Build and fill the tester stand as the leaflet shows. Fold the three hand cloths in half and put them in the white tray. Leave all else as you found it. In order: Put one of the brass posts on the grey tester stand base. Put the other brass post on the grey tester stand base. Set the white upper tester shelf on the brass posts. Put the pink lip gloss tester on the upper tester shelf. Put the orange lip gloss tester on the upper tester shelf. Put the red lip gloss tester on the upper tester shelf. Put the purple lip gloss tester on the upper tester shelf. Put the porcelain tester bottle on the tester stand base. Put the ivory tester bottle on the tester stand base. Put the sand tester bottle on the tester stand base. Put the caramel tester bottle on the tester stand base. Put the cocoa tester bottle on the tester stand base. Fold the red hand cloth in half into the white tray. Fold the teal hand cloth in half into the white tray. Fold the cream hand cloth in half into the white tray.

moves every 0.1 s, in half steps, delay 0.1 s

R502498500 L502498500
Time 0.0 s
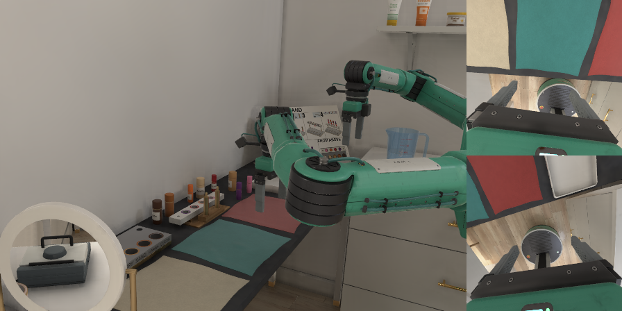C516 R597582593501600500555500584110e666541653 L526607516501600500555500584110e537565425

B503502496
B512508486
B523515473
B534521460
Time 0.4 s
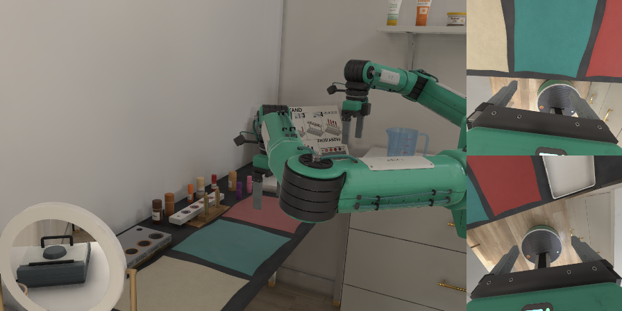C516 R596581597500600500558500581110e667541654 L521606522500600500558500581110e528565431

B543526451
B550530444
B553532439
B552531439
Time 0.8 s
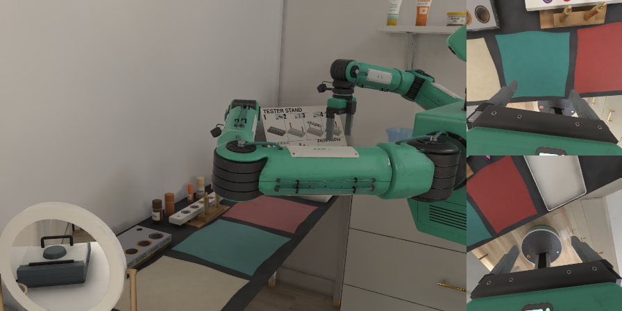C516 R587582611501600500571500571110e668541656 L502607550501600500570500571110e495565458

B550530442
R506498499 B545527448
B536522457
B526516469
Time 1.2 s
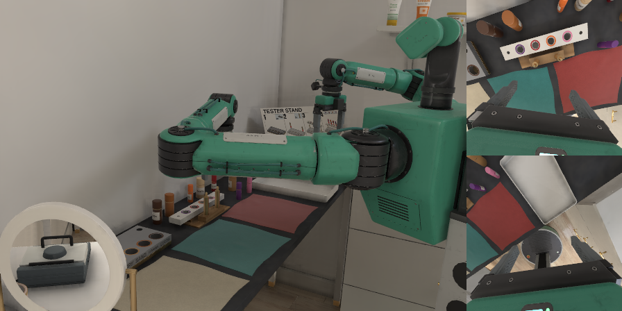C516 R583582626501600499581500559110e670541657 L489607579501600499581500559110e469565489

B514509484
hold
hold
hold
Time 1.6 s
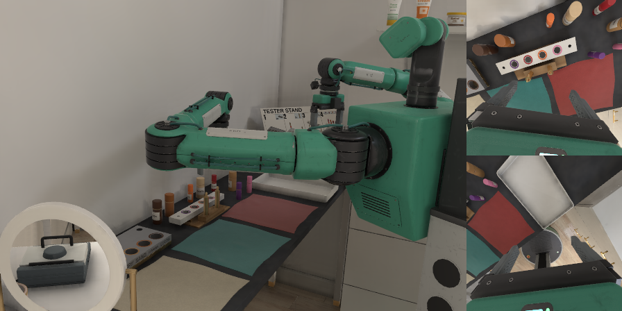C516 R584582628500600500582500557110e670541658 L488606584500600500582500557110e464564495

hold
hold
hold
hold
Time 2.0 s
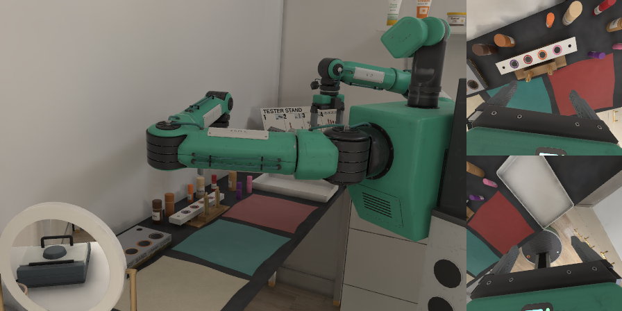C516 R583582629501600499582500557110e670541658 L488607584501600499582500557110e464565495

hold
hold
hold
L501502496500496500460
L497504493500492500460
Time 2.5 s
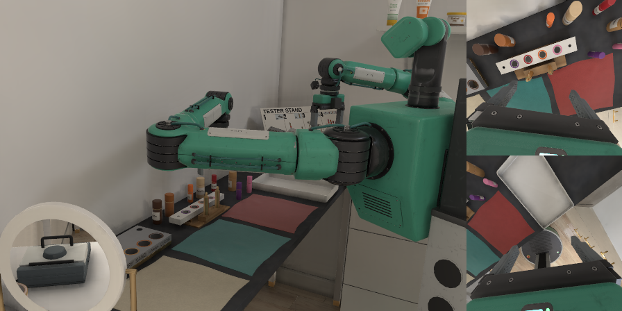C516 R583582629501600499582500557110e670541658 L488607584501600499582500558107e464565495

L494508489500486500460
L492514487500480500460
L488518482500474500473
L485520480500470502500
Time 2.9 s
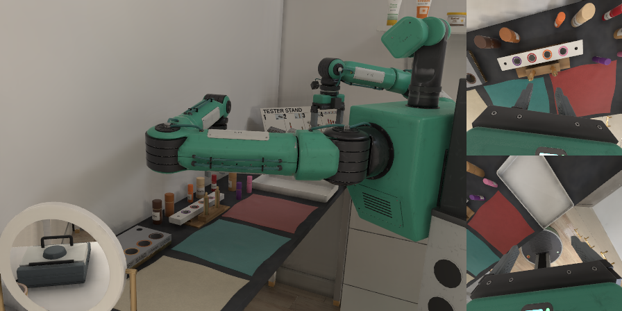C516 R583582628501600499582500557110e670541658 L485611581501600499570500571040e464566492

L485522478502470502500
L487520480502472500500
L488518482500474500500
L490514484500478500500
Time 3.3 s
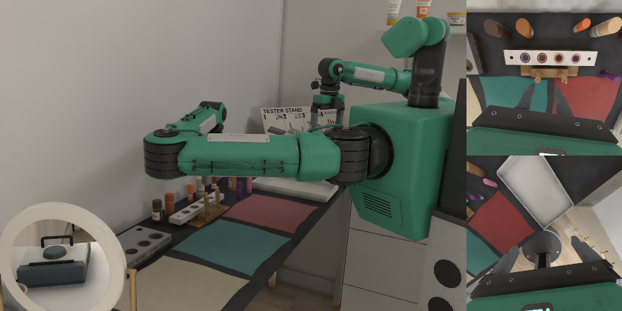C516 R583582628501600499582500557110e670541658 L482615577500600500554500584040e464568486

L494512487500482500500
L496508489500486500500
L495506491500490500500
L497504495500492500500
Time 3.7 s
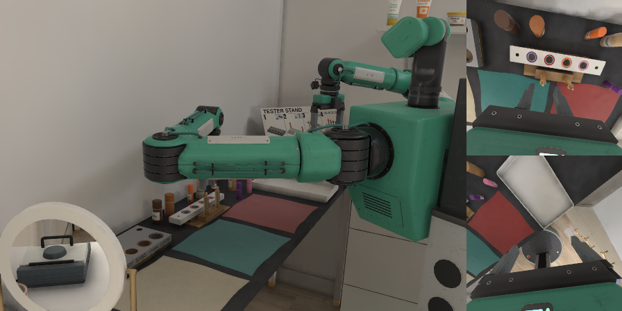C516 R583582628501600499582500557110e670541658 L480617575500600500547500588040e464569483

hold
hold
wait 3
L504496499
L504494499
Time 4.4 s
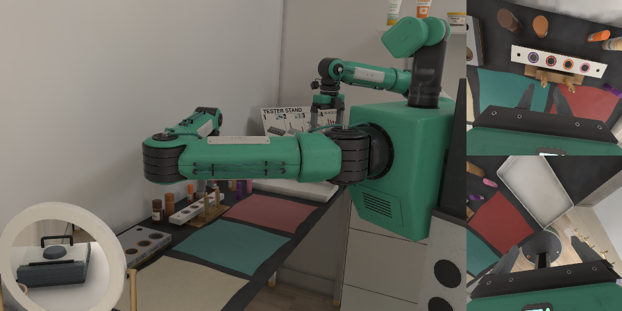C516 R583582628501600499582500557110e670541658 L480618575500600500545500589040e464569483

L504496499
hold
L502498498
L502500498
L502508498
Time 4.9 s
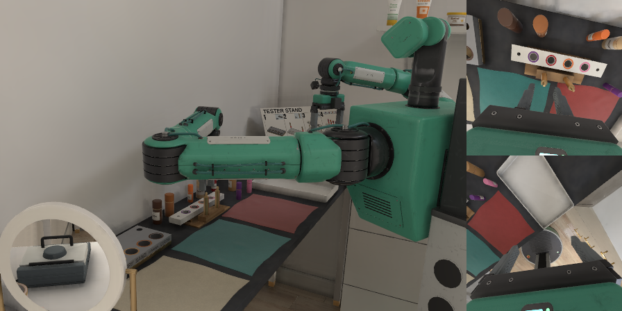C516 R583582628501600499582500557110e670541658 L481618574500600500545500589040e464569483

L502522498
L502536500
L502546500e500510502
L502546500
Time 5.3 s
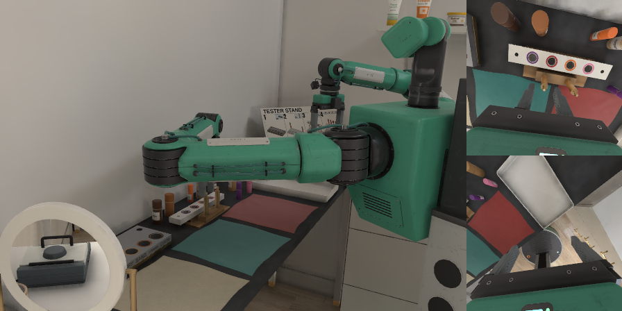C516 R583582628501600499582500557110e670541658 L481625575500600500545500589040e464571483

L500540498502500502500
L502528498
L502518498
L502508500
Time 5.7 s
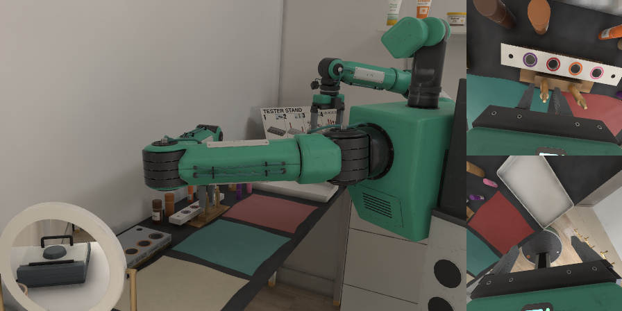C516 R583582628501600499582500557110e670541658 L480632574499600500545500589040e465573483

hold
hold
hold
L502498498500500500460
hold
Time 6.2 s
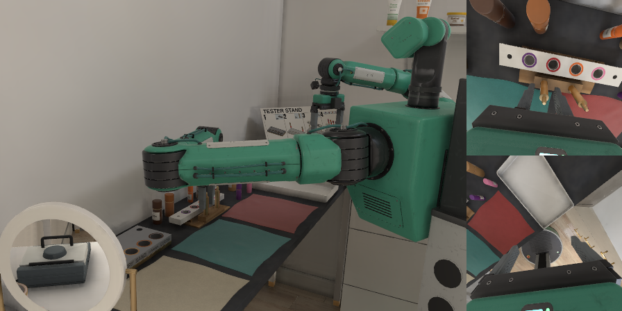C516 R583582628501600499582500557110e670541658 L480633575499600500545500589035e465573483

hold
hold
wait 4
L502484500
L502470500
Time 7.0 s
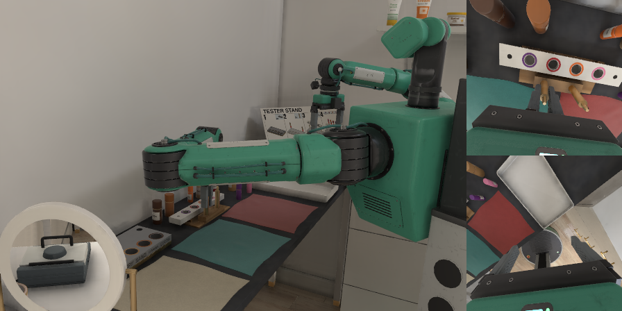C516 R583582628501600499582500557110e670541658 L480633574500600500545500589015e465573483

L502454498
L501446496
L497444492
L488450484
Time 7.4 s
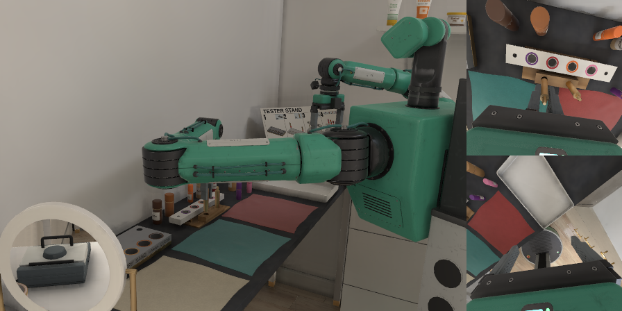C516 R583582628501600499582500557110e670541658 L480623574500600501545500589015e464570482

L471468463498500500500
L454484441e507488438
L444494425
L439496420
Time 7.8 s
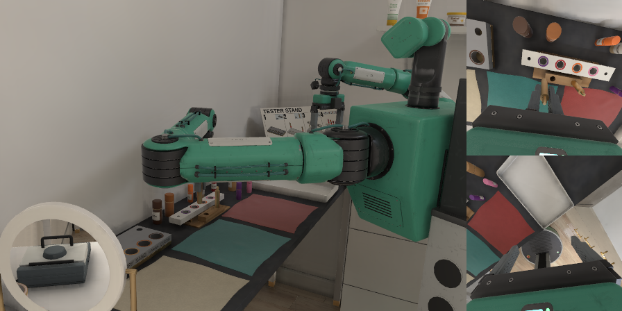C516 R583582629501600499582500557110e670541658 L472617565500600500545500589015e466568470

L439496420
L439494420
L439494420
L439494422
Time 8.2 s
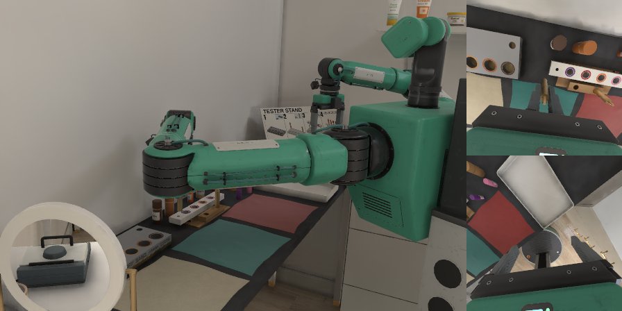C516 R583582628501600499582500557110e670541658 L459617547500600500545500589015e471567453

L439494422
L439496422
L439498420
L437498420498500502500
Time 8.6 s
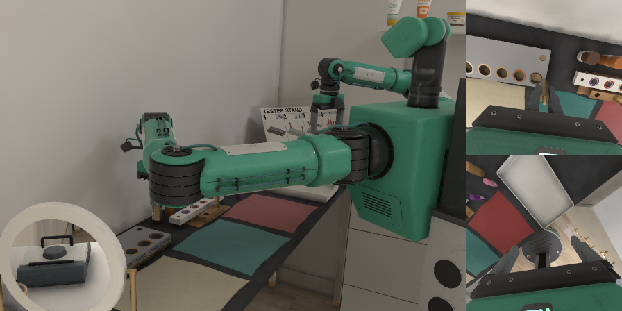C516 R583582628501600499582500557110e670541658 L445617530501600501545499589015e477567441

L437500422
L438500424
L437500422
L437500422
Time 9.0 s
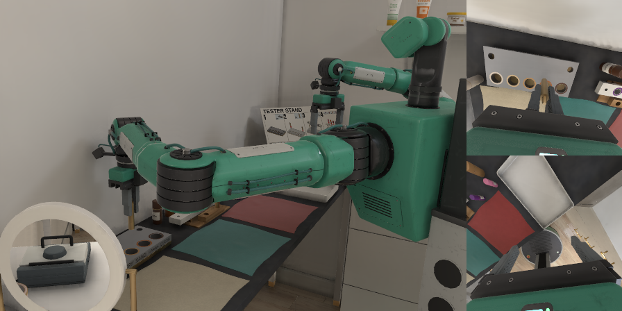C516 R583582628501600499582500557110e670541658 L429617511500600500545500589015e481566434

L438500424
L442500427
L447500434
L454502441e500506498
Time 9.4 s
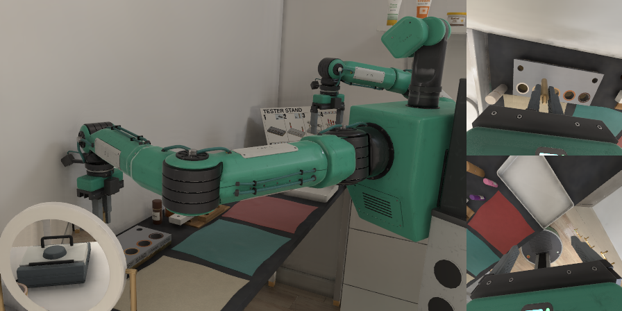C516 R583582628501600499582500557110e670541658 L418618497500600500545500589015e484565431

L465508452e498506500
L475512464e498504500
L485512476e496500501
L492510483e496500501
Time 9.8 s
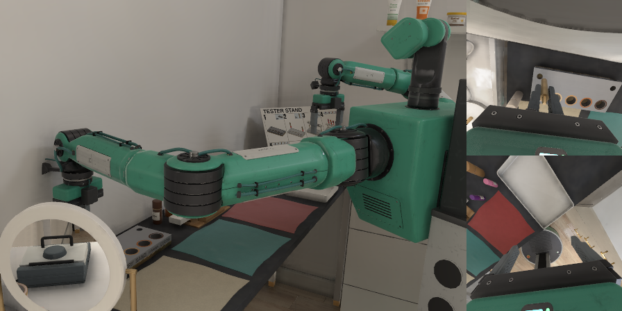C516 R583582628501600499582500557110e670542658 L410621487500600500545500589015e484566430

Le496500501
hold
L502498500
hold
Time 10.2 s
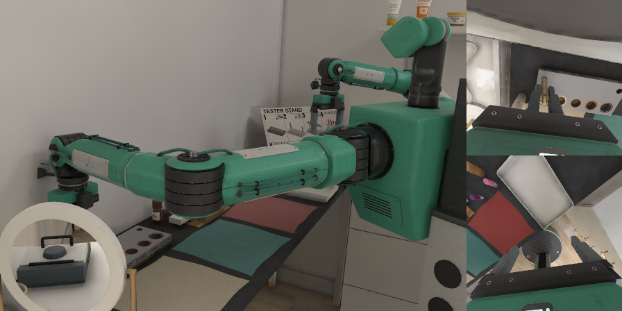C516 R583582628501600499582500557110e670541658 L409622486500600500545500589015e484566430

hold
hold
L504500499
L504506499
L506512499
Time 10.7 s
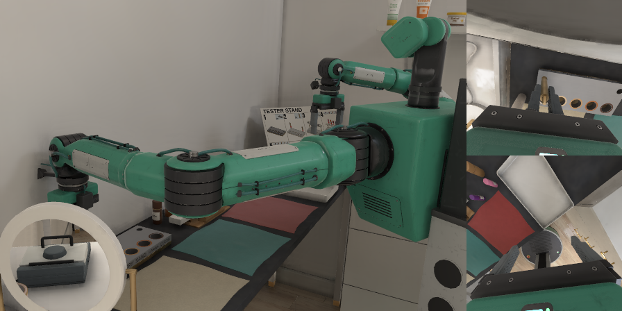C516 R583582628501600499582500557110e670541658 L409623486500600500545500589015e484566430

L506514499
L504512499502500500500
L504508499
hold
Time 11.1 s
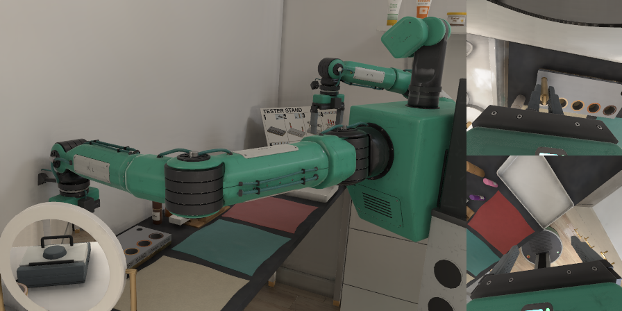C516 R583582628501600499582500557110e670541658 L410626486500600501545499589015e485566430

hold
hold
L502498500
L502500500
L502502498
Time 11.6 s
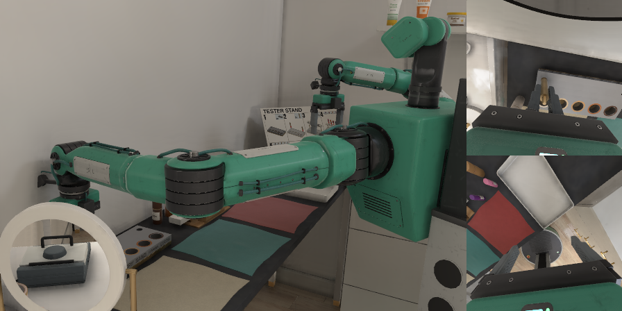C516 R583582628501600499582500557110e670541658 L410627486500600501545499589015e485566430

L502502498
L502504498
L502508500
L502508500
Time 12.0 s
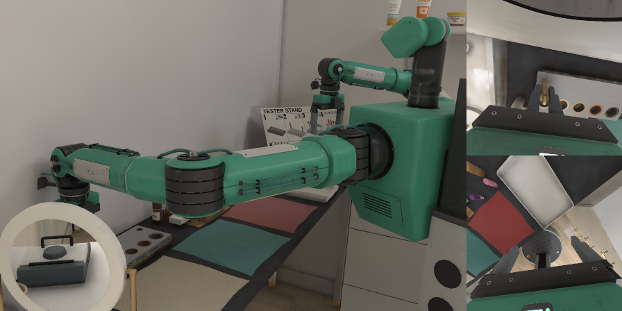C516 R583582628501600499582500557110e670541658 L410628486500600501545499589015e484566430

L502508500
L502506500500500500500
L504504501
hold
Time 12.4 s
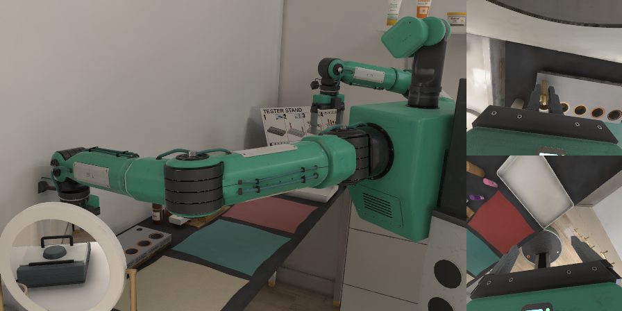C516 R583582628501600499582500557110e670541658 L410630486500600501545499589015e484566430

hold
hold
L502500498
L500502498
L500504498
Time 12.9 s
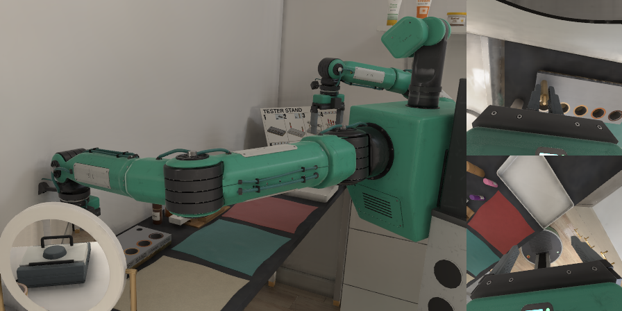C516 R583582628501600499582500557110e670541658 L410631486500600501545499589015e484566430

L502504500
L502508500500500500500
L502510500
L502512500
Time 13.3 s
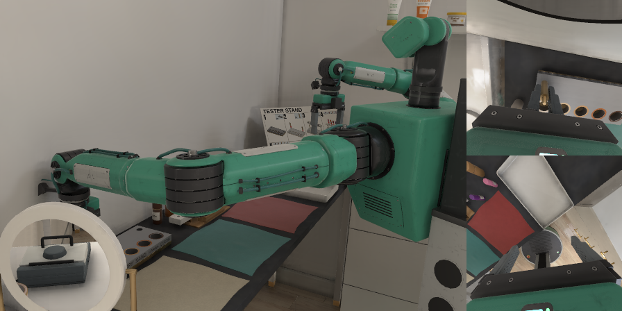C516 R584582628501600499582500557110e670541658 L410631486500600501545499589015e484566431

L502514500
hold
hold
L502512500
L502510500
L502508500
L502506500
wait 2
L502504500
L502500500
L502496500
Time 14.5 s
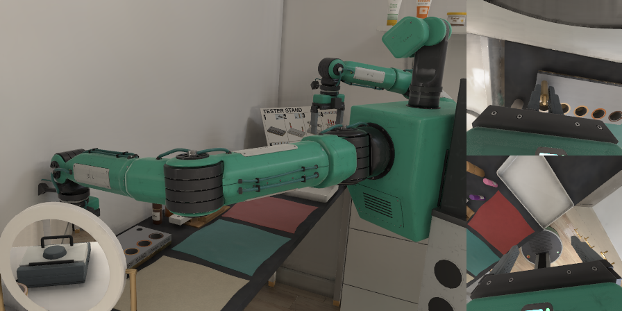C516 R583582628501600499582500557110e670541658 L410631486500600501545499589015e484566431

L502494500
hold
hold
hold
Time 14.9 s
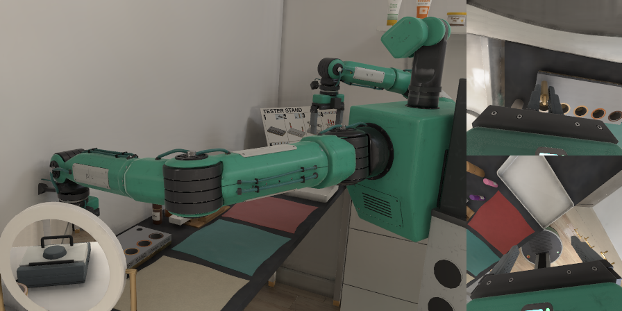C516 R583582628501600499582500557110e670541658 L410631486500600501545499589015e484566430

hold
L502500498
L502504498
L502508500
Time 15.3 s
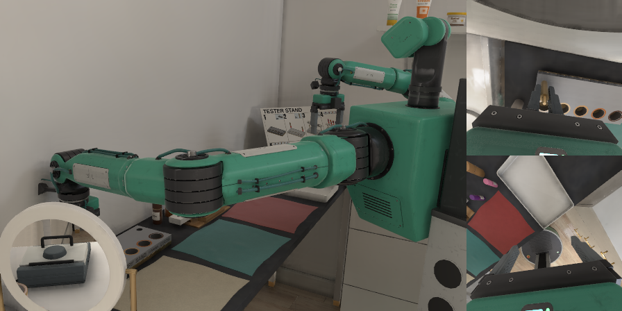C516 R583582628501600499582500557110e670541658 L410631486500600501545499589015e484566430

L502512500
L502518500
L502522500
L502524500
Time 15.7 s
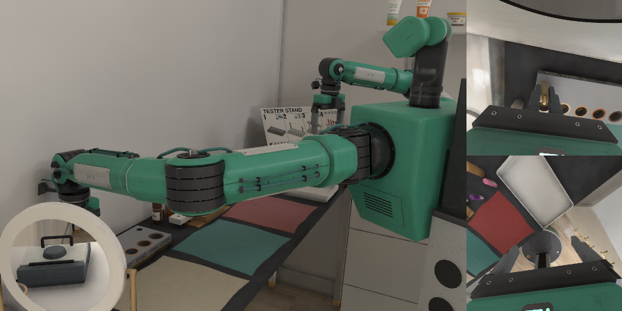C516 R584582628500600499582500557110e670541658 L410631486499600501545500589016e484565431

hold
hold
hold
L504512499
L504506499
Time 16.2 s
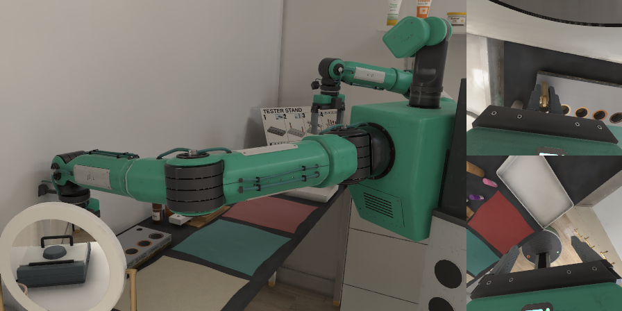C516 R584582628501600499582500557110e670541658 L410632486499600501545500589015e484566431

L502502498
L504498499
L504496501
hold
